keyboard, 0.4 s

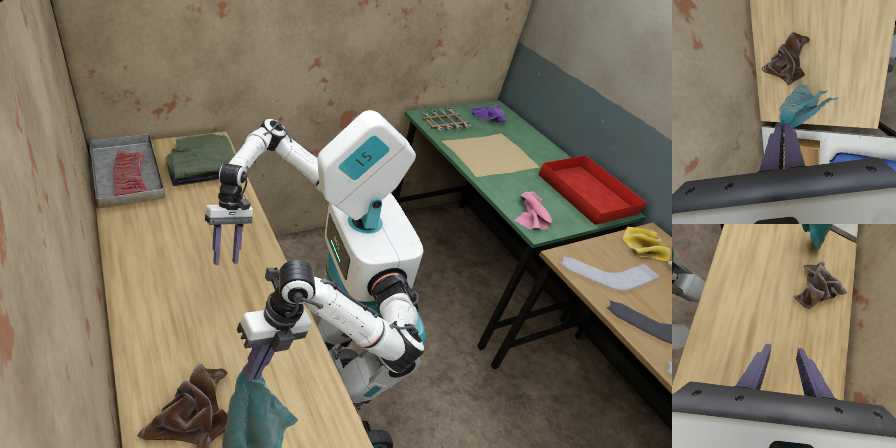R -208 1107 1066, -3 90 -43, -88 -22 -41, 47. L -68 911 570, -28 95 -12, 83 31 47, 4. Base. Camera 2134, 7 66 75, 99 -11 0

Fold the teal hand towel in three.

R> d1 r11 w10 k9 l6 z3 L> d11 r48 w66 k1 e1 j1 x4
